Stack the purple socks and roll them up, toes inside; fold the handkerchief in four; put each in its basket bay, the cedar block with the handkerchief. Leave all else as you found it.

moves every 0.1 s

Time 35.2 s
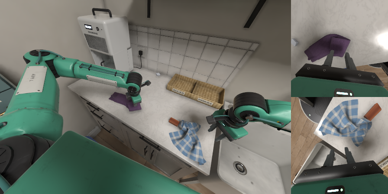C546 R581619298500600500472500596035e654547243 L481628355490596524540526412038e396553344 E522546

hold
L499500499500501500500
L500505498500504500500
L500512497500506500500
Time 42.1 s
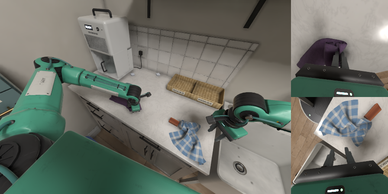C546 R581619298500600500472500596035e654547244 L481645355494596526523526406006e397561345 E522546

L497493500492494497490
L495485503486488495500
L493478506480484492500
L492478508477481488500
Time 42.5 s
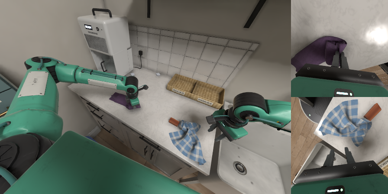C546 R581619298500600500472500596035e654547243 L479639356499600505539505408005e391559341 E522546

L491481509476480486500
L490485511477480485500
L489490514478480484500e481506486
L487497516480480482500e482510485
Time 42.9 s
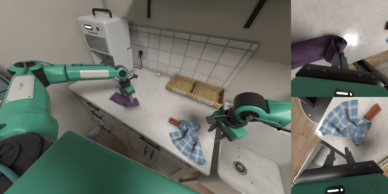C546 R581619298500600500472500596035e654547243 L475633362524594474561465429005e382561334 E522546

L485504518482480482500e484513486
L483509519484482483500
L484511518488485485500
L489509514492489489500
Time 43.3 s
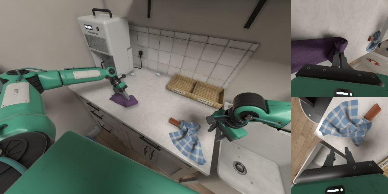C546 R581619298500600500472500596035e654547243 L470636369551578464564437455005e375567328 E522546

L493506508496494493510
L497503503498498497504
L499500500500499500512
L497494501501500502500
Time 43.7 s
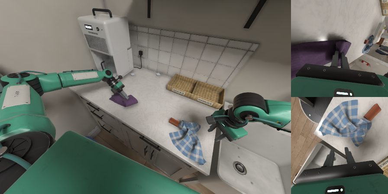C546 R581619298500600500472500596035e654547243 L467638373561571465561429464018e374569327 E522546

L493490503502500504513
L491485505506500509500
L491481504509500515504
L498480499513500523500
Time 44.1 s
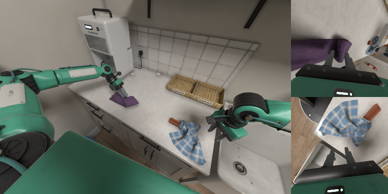C546 R581619298500600500472500596035e655547243 L463633375551581471570441459035e373565326 E522546

L506483495516500529503e511479513
L513488492518500531500e523479521
L517492490519500532503e533481528
L520496488519500532500e543482533
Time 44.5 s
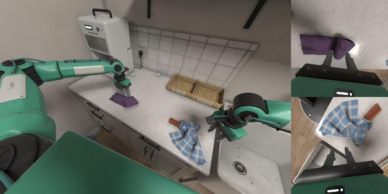C546 R581620298500600500472500596035e654547244 L467628373509599494586490450041e381556333 E522546

L521497488518500529500
L516498490513500522500
L510498492508499514500
L504499495504499507500
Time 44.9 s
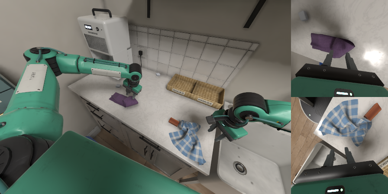C546 R581619298500600500472500596035e654547243 L474627369475596515583529452041e398551345 E522546

hold
hold
hold
hold
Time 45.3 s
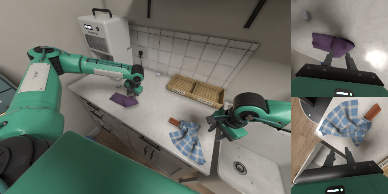C546 R581619298500600500472500596035e654547243 L474627369473595516582531453041e400551345 E522546

hold
hold
L499502498500506500500
L499506497500512500503
L499512495500521500500
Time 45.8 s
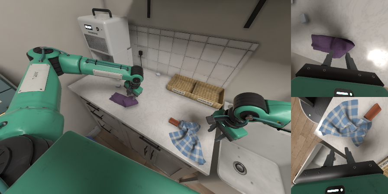C546 R581619298500600500472500596035e654547243 L474628368474595518578531445044e399551345 E522546

L499517494500529500500e491504496
L499520494500531500500e489506495
L500520495501528500500e491507496
L499522497501520500500e495508498
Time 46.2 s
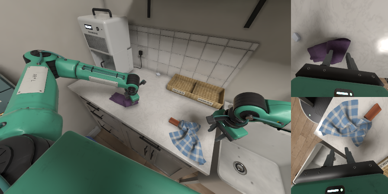C546 R581619298500600500472500596035e654547243 L474635366483595526552531420044e395554343 E522546

L499521499500511500500
L499517500500504500500
L500510501500501500495
L500505500
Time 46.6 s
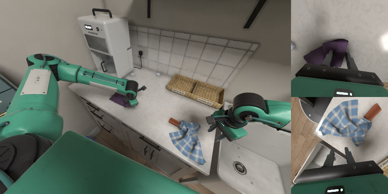C546 R581619298500600500472500596035e654547243 L474644366487595529539531413039e395557343 E522546

L500502498500500500483
L500502497
L500503497499500499490
L500505497499500499490
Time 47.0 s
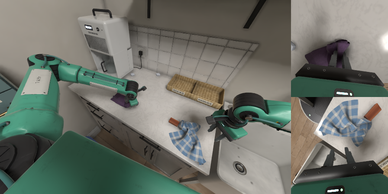C546 R581619298500600500472500596035e654547244 L474645366487595529539532413016e395557343 E522546

L499506497499500500492
L499505497499500500492
L499506498499499500494
L499506498499499500494
